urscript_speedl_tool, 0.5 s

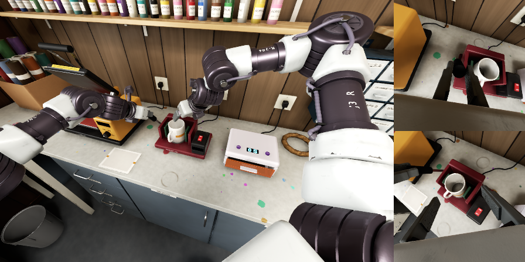R -41 380 505, -32 76 56, 87 0 50, 95. L -218 414 556, 22 65 72, 96 -1 -29, 26. Camera 608, 0 68 73, 100 -1 0

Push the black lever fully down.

speedl(in_tool([0.000, -0.001, -0.007, 0.00, 0.00, 0.00]), a=5) # right
rq_move(22) # right
speedl(in_tool([-0.184, -0.003, 0.018, 0.00, -0.13, 0.00]), a=5) # left
rq_move(217) # left
